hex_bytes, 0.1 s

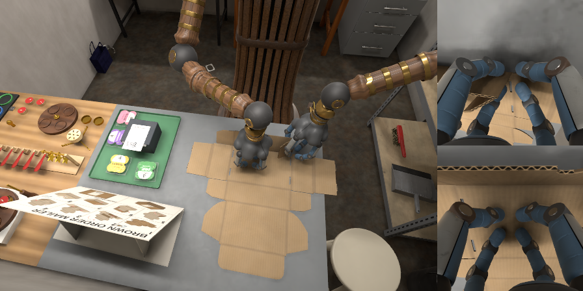R 93 842 423, 0 100 0, 57 0 -82, 30, tips 0 -25 178, 25 0 178, 0 25 178, -25 0 178. L 265 836 457, -24 96 -13, 81 27 52, 29, tips 0 25 179, 25 0 179, -3 -24 178, -25 0 179. Base. Camera 862, -3 86 50, 100 4 0

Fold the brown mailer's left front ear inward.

800800800800800800D5C80080080080080080080080080080080080085B7918117FD82987ED5B800800800800800800800800800800800800800800800
